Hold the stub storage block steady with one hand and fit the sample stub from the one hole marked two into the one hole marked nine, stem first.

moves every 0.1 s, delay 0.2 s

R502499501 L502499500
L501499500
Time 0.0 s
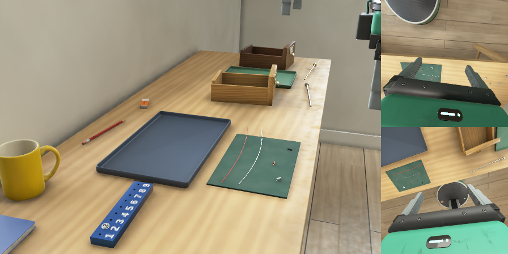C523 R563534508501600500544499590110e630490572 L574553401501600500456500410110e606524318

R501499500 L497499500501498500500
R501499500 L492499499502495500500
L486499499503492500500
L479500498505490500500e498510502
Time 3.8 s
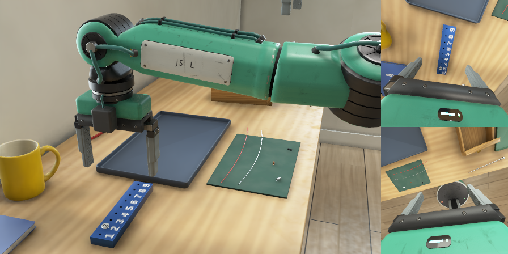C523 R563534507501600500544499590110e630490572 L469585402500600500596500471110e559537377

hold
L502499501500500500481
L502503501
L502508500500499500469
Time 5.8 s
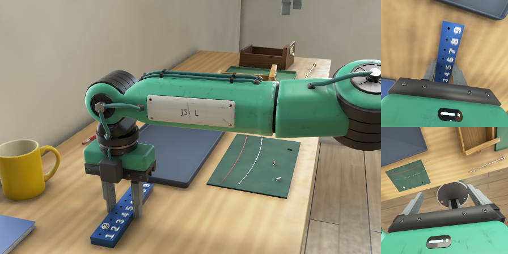C523 R563534508501600500544499590110e630490572 L470607402500600500596500472040e561547379

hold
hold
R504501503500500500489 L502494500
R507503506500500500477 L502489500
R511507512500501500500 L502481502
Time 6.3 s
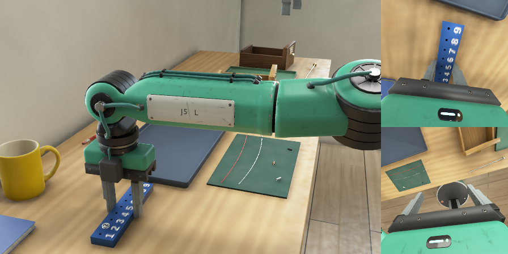C523 R563534507501600500544499590110e630490572 L470607402500600500596500472040e561547380

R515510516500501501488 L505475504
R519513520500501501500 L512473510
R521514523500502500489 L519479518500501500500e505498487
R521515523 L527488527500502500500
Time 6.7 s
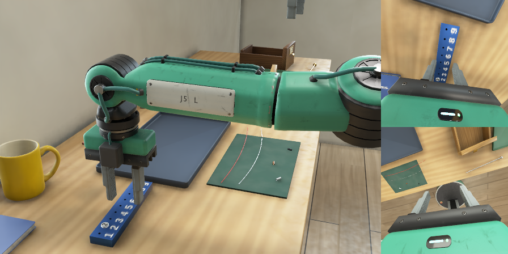C523 R567538513500600500545499589076e633492577 L471599403500600499596500472041e561545378

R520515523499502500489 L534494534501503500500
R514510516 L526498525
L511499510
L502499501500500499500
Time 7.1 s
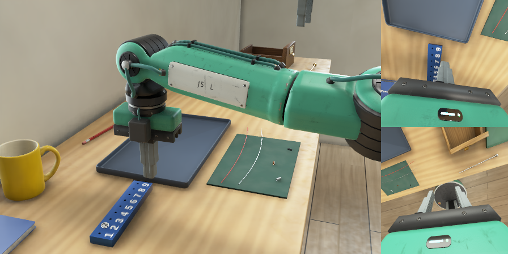C523 R576545523500600500548500588054e641496587 L482595415499600500595501469000e564547370

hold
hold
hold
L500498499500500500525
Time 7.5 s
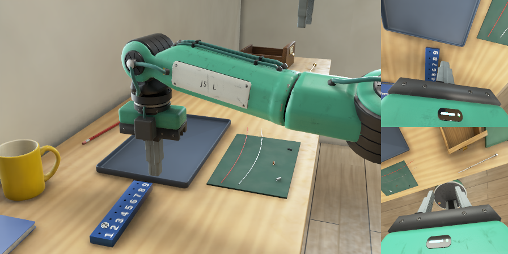C523 R576545523500600500548500588054e642496589 L483595416500600500595500469000e564547370

L496498495500500500540
L491498491500499500540
L488497487500499500540
L485496484500499500526
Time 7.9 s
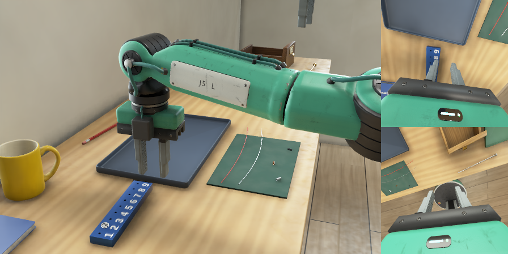C523 R576545523500600500548500588054e642496589 L482595415500600500595500469042e564547370

L482495482
L483496483500499501500
L486496486
L491497490500499500500
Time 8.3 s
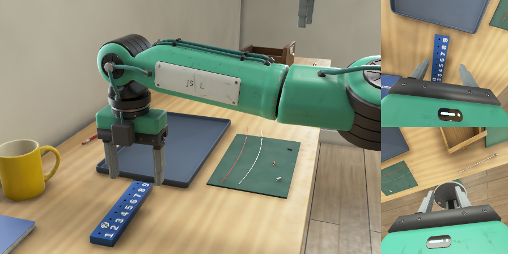C523 R576545523500600500548500588054e642496589 L474594407500600500595500470076e562544374

L495497494
hold
hold
L501499500
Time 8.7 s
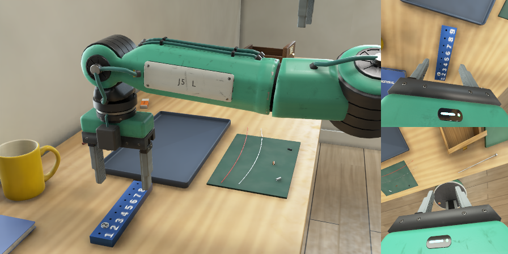C523 R576545523500600500548500588054e642496589 L470593403501600500596500471076e560542378

hold
hold
L502502501500500501496
L502507500500500501487
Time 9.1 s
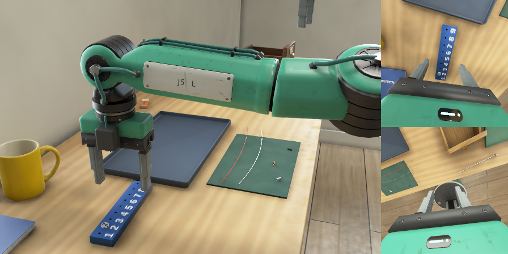C523 R576545523500600500548500588054e642496589 L470593403500600500596500471076e560542378

L501515499
L500521499500499500500
L501523500
L501520500
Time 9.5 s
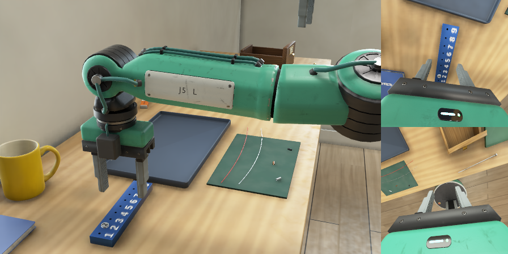C523 R576545523500600500548500588054e642496589 L469598403500600500596500472063e560543378

L502514500
L502508500
hold
L502499501
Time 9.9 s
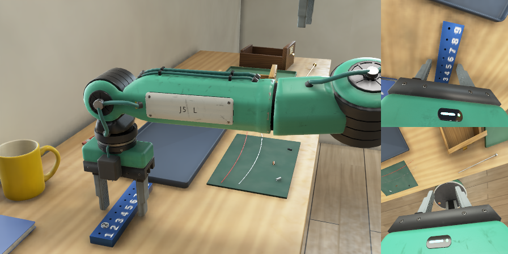C523 R576545523500600500548500588054e642496589 L469606403500600500596500472063e560547381

L502498501500500501460
L502499501500500501460
L502499500500500500460
L502498500500500500460
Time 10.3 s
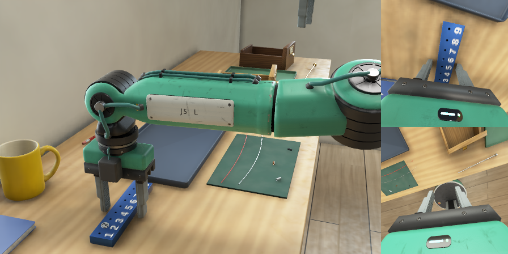C523 R576545523500600500548500588054e642496589 L469607403499600500596501472049e561547381

hold
hold
hold
R504501503500500500466 L502495500
R506503506 L502490500
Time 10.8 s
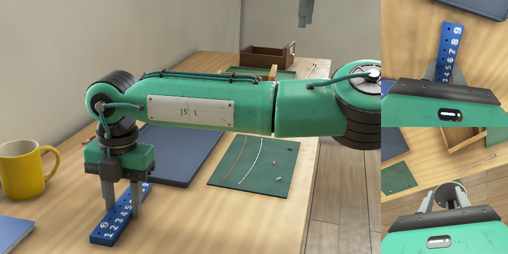C523 R576545523500600500548500588054e642496589 L469607403499600500596501472040e561547380

R511507511500501500500 L503480502
R516510516 L505474504
R519512520500501501500 L511473510500501500500e500492493
R520514522500502501500 L519477518500502500500e503497488
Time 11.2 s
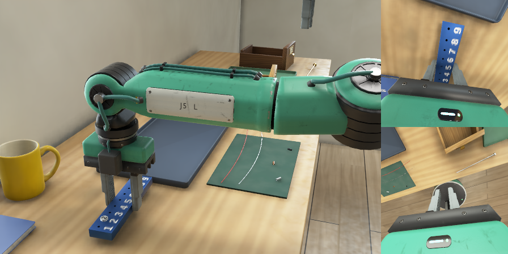C523 R579548526501600500548500588020e644498591 L469602403499600500596501472040e561546379

R521515523500502500500 L528485527500502500500e505505487
R521515523500502500500 L535492535500502500500e507510488
R521515523 L538496539500503500500e506510492
R521515523500501500500 L540498540500503500500e504510496
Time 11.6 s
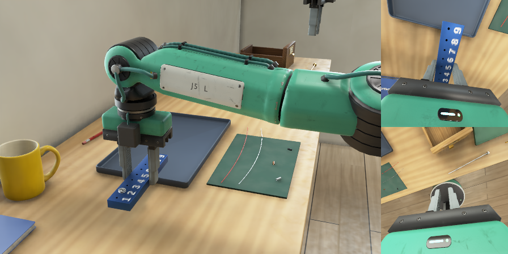C523 R587554536500600500550500586020e653501599 L479595412499600500595501470040e563546372

R519513521500502500500 L541499540500503499500e503509499
R517511518 L541499541500503499500
R512508512 L540498542500503500500
R508505508 L541499542500503500500
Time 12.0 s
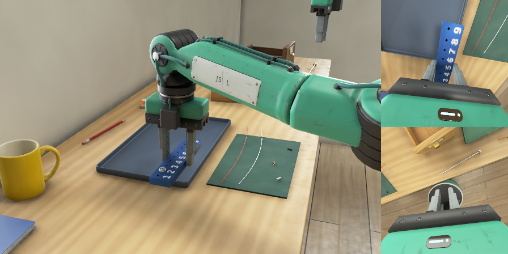C523 R595560545500600500553500585020e664505607 L495595429499600499594501465040e566550368

L540499541500503499500
R502500501 L540499541501503499500
L540499541501503500500e497509518
L540498540500503500500e496508520
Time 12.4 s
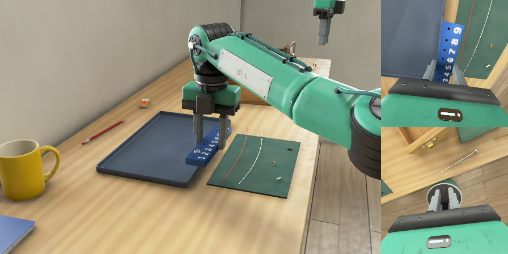C523 R598562548500600500553500585020e668507609 L513595447499600499592500461040e566554371

L540498541500503500500e496509524
L540499541500503500500e496510527
L540499541500503500500e497510530
R501499500 L540499540500503500500e496507531
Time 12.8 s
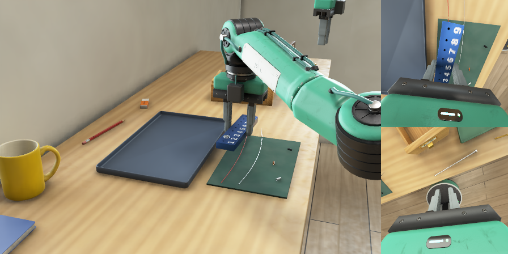C523 R598563548500600500553500585020e668507609 L530595465499600500590501457040e565558379

L541499541500503500500e493498530
L540498541500503500500e494498533
L540498540500503499500e497502536
L540499540500503499500e500506539
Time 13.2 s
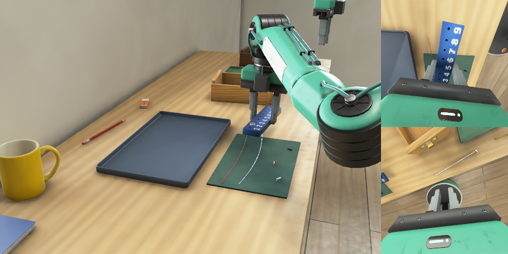C523 R598563548500600500553500585020e668507609 L547596482499600499588501453040e563561391

L539500539500503500500e502507540
L537501537501503500500e504507539
L532506531501503500500
L524512523
